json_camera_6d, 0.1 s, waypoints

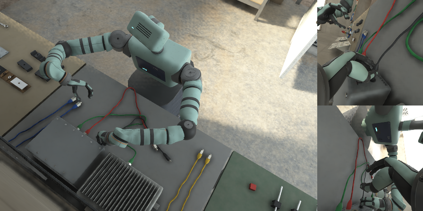R -366 -41 1155, 15 86 48, 91 -31 28, 34, tips 13 16 104, 20 63 106, 5 63 105. L -271 187 1136, -29 67 68, 72 62 -31, 7, tips 20 -33 102, 24 -55 106, 5 -51 106. Base. Camera 1141, 9 -53 -85
{"right": {"position": [-0.366, -0.041, 1.155], "rotation": [-0.394, -0.399, 0.828, 0.907, -0.312, 0.281], "gripper": 0.034, "thumb": [0.013, 0.016, 0.104], "index": [0.020, 0.063, 0.106], "middle": [0.005, 0.063, 0.105]}, "left": {"position": [-0.271, 0.187, 1.136], "rotation": [0.636, -0.396, 0.663, 0.716, 0.623, -0.314], "gripper": 0.007, "thumb": [0.020, -0.033, 0.102], "index": [0.024, -0.055, 0.106], "middle": [0.005, -0.051, 0.106]}, "base": [0.000, 0.000, 0.000]}

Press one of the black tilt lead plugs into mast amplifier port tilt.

{"right": {"position": [-0.366, -0.041, 1.154], "rotation": [-0.395, -0.396, 0.829, 0.908, -0.306, 0.286], "gripper": 0.035, "thumb": [0.013, 0.016, 0.104], "index": [0.020, 0.063, 0.105], "middle": [0.005, 0.063, 0.105]}, "left": {"position": [-0.267, 0.184, 1.140], "rotation": [0.569, -0.449, 0.689, 0.777, 0.567, -0.273], "gripper": 0.000, "thumb": [0.020, -0.069, 0.078], "index": [0.016, -0.030, 0.094], "middle": [0.003, -0.028, 0.092]}, "base": [0.000, 0.000, 0.000]}
